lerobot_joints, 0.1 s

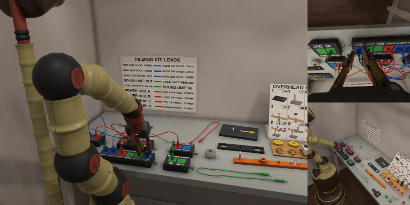R joints -4 -38 22 141 4 27 -6, 363 33 904, 46 6 -89, -13 99 0, 29. Torso joints 21. Base. Camera -564 -446 1489, 86 40 -33, 41 -91 -4
{"j1.pos": -4.3, "j2.pos": -37.6, "j3.pos": 22.3, "j4.pos": 140.6, "j5.pos": 3.5, "j6.pos": 27.3, "j7.pos": -5.8, "grip.pos": 22, "t1.pos": 21.0, "forward.pos": 0.0, "left.pos": 0.0, "turn_left.pos": 0.0}

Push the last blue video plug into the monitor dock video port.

{"j1.pos": -4.1, "j2.pos": -34.0, "j3.pos": 17.2, "j4.pos": 134.8, "j5.pos": 1.5, "j6.pos": 45.0, "j7.pos": -4.2, "grip.pos": 22, "t1.pos": 21.1, "forward.pos": 0.0, "left.pos": 0.0, "turn_left.pos": 0.0}
